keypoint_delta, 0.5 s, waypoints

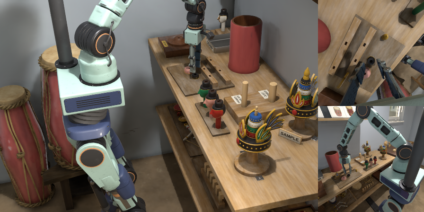R 120 971 1793, 0 100 0, -46 0 -89, 43. Base. Camera 1045, -2 55 83, 100 4 0

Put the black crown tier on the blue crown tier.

R499539498501499502501500502 B500500500
